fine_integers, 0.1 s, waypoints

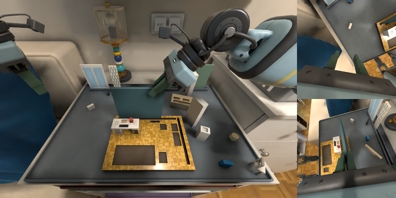R 475 -14 174, 0 64 -77, 100 1 0, 8. L 473 323 196, 1 -1 -100, -68 -74 0, 45. Base. Head 0 45. Camera 223 0 391, 71 0 -71, 0 -100 0
47543,-1405,17409,-18083,-18235,-6592,752,47288,32309,19583,29234,-11389,227,4546,0,0,0,3,7869

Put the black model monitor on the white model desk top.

54892,-1199,19009,-18161,-18938,-7397,477,47266,32319,19562,29234,-11389,229,4546,-33,2,0,3,7757
